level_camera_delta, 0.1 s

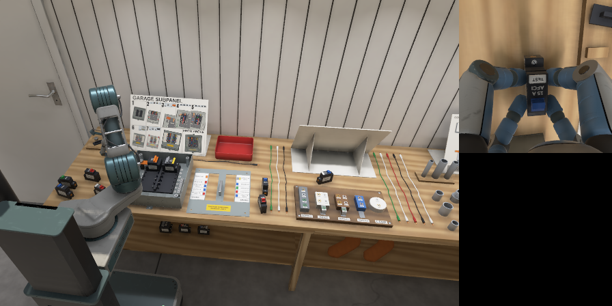R -583 1087 1263, -15 98 15, 77 2 63, 33, tips 0 -26 156, 26 0 156, 0 26 156, -26 0 156. Base. Camera 1939, 1 65 76, 100 -1 0

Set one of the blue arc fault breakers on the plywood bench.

R500506500500500500485t500522488i467500480m500466480r534500480 B500500500
